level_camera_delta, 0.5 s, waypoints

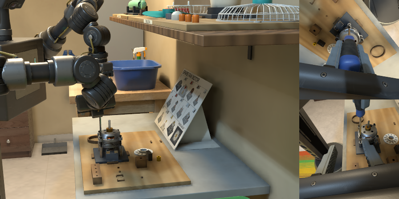R -185 318 1254, -22 47 85, 95 -7 29, 52. L -180 303 1396, 0 100 0, -68 0 74, 29. Base. Camera 558, 0 22 97, 100 1 0

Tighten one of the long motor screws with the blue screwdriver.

R500500500 L500500499500358500472 B500500500
